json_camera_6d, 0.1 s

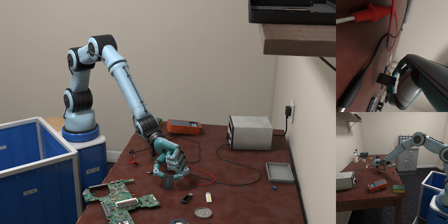R 2 235 1410, -18 68 -71, 98 7 -18, 16, tips 19 32 128, 20 79 129, 8 53 77, -11 50 68, -26 49 62. Camera 769, 0 -93 -36
{"arm": {"position": [0.002, 0.235, 1.410], "rotation": [0.074, 0.732, 0.677, 0.982, 0.067, -0.179], "gripper": 0.016, "thumb": [0.019, 0.032, 0.128], "index": [0.020, 0.079, 0.129], "middle": [0.008, 0.053, 0.077], "ring": [-0.011, 0.050, 0.068], "little": [-0.026, 0.049, 0.062]}}

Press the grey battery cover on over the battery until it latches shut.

{"arm": {"position": [0.006, 0.235, 1.428], "rotation": [0.076, 0.709, 0.701, 0.982, 0.071, -0.177], "gripper": 0.001, "thumb": [0.020, 0.034, 0.127], "index": [0.021, 0.075, 0.128], "middle": [0.008, 0.053, 0.077], "ring": [-0.012, 0.051, 0.068], "little": [-0.025, 0.048, 0.062]}}
